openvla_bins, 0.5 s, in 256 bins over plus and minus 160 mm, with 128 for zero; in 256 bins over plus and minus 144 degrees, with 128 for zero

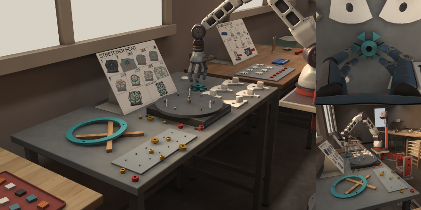R 216 -144 1930, 2 94 34, -58 29 -76, 54, tips 18 -35 147, 18 35 146, -18 35 146, -18 -35 146. Base. Camera 584, -2 -94 -34

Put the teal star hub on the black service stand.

129 137 129 128 128 128 109 128 128 128 128 128 128 128 128 128 128 128 128 128 128 128
